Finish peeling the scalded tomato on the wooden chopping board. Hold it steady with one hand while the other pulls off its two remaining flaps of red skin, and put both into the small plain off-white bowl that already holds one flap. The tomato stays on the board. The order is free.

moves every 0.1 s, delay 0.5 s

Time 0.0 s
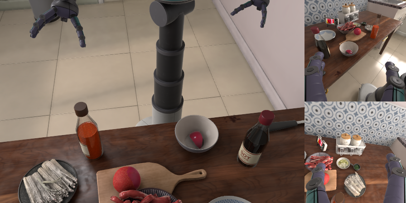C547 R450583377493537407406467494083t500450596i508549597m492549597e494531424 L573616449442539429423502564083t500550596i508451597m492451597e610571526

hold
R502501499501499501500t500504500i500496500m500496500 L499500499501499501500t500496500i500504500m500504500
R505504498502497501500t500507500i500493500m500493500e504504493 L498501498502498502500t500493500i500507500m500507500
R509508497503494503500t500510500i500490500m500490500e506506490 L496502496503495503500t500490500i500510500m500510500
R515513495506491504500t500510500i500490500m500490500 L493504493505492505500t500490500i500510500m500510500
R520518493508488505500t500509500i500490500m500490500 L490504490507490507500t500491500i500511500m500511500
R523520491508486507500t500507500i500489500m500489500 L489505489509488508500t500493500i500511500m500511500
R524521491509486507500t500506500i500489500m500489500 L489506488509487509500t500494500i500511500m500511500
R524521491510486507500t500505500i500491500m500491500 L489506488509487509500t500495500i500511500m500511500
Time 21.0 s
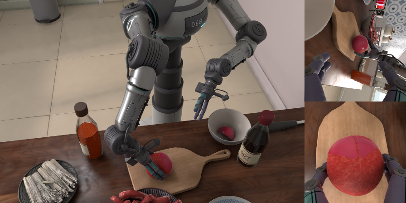C547 R502681358558581503529483406071t500458597i508541597m492541598e496607391 L534667396455541421478409465070t500541596i508459597m492460597e589648472

R502498502500499500500
R507498506
R512498511500498500500
R515498515 L499501499
R517499517500498500500 L498503498
R518499518500497500500 L496506496500499500500
R518499518500497500500 L495509494
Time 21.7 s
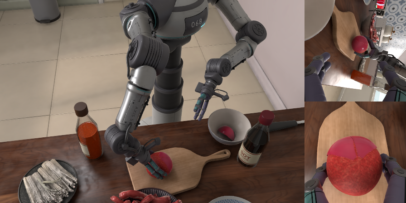C547 R503681359558581504530483406070t500458597i508540598m492540598e496606391 L534667396455541421478409465070t500541596i508459597m492460597e589648472

R518499518500497500500 L494511492
R518499517500498500500 L492513490
R516499515500498500500 L493512491500499500500
R513500513500498500500 L494510493
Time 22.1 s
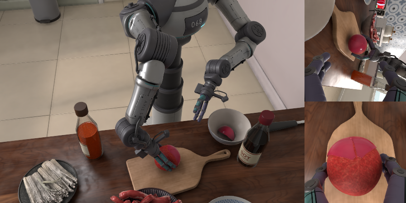C547 R510681365558581505533483407070t500458597i508539598m492540598e501603393 L533668395455541421478409465070t500541596i508459597m492460597e588648472

R508501508 L496507495
R503501503 L498504497
R501501501 L499502499
hold
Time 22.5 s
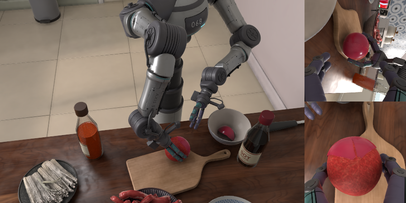C547 R518681373558581507536483408070t500458597i508539598m492540598e506599396 L530673391456541420479409465070t500541596i508459597m492460597e583650470

hold
hold
L498501497500499500500
L496502494
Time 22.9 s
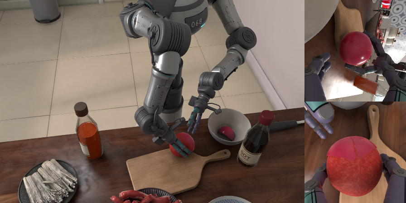C547 R521681376558581508537483409070t500458597i508539598m492540598e509598398 L529676389457541420479409464070t500541596i508459597m492460597e579651468

L494503492500498500500
L493504490
L494505490500499500500
L495505491
L496504492
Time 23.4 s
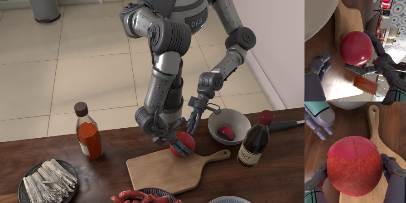C547 R521681376558581508537483409070t500458597i508540598m492540598e509598398 L528677388457541420479409464070t500541596i508459597m492460597e578652468

L497502494
L498502496
L499501498
hold
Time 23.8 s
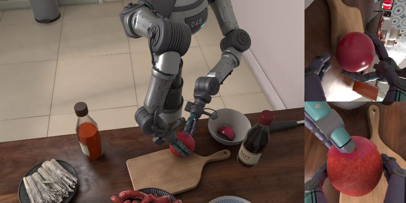C547 R521681376558581508537483409070t500458597i508540598m492540598e509598398 L526678384459541419480409464070t500541596i508459597m492460597e573651465

hold
Lt500498500i500502500m500501500
Lt500494500i500505500m500504500
Lt500495500
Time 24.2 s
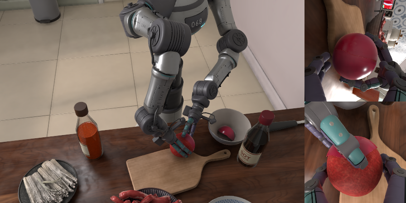C547 R521681376558581508537483409070t500458597i508540598m492540598e509598398 L524680381459541419480409464070t500541596i508459597m492460597e570650463

Li500505500m500504500
Lt500501500i500505500m500505500
Lt500503500i500499500
Lt500500501i500501500m500501500
Lt500496500i500503500m500502500
hold
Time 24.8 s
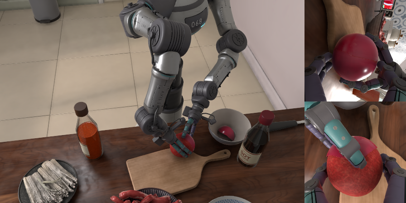C547 R521681376558581508537483409070t500458597i508540598m492540598e509598398 L524680381459541419480409464063t500537596i508463597m492462597e569650463

Lt500496500i500504500m500503500
L500499501i500505500m500504500
L501498503
L502497504
